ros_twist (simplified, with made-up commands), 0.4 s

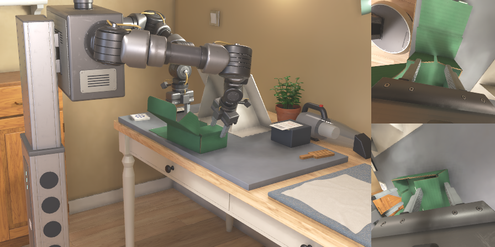R 554 -24 104, -1 50 -86, 21 -84 -49, 55. L 467 158 101, 0 0 -100, 97 23 0, 60. Base. Camera -375 -1782 733, 39 87 -29, 91 -41 1

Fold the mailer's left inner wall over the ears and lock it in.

right_twist: {linear: {x: 0.000, y: 0.012, z: -0.001}, angular: {x: -0.39, y: -0.53, z: -0.19}}
right_gripper: {position: 0.050}
left_twist: {linear: {x: 0.000, y: 0.000, z: 0.000}, angular: {x: 0.00, y: 0.00, z: 0.00}}
left_gripper: {position: 0.062}
cmd_vel: {linear: {x: 0.000, y: 0.000}, angular: {z: 0.000}}
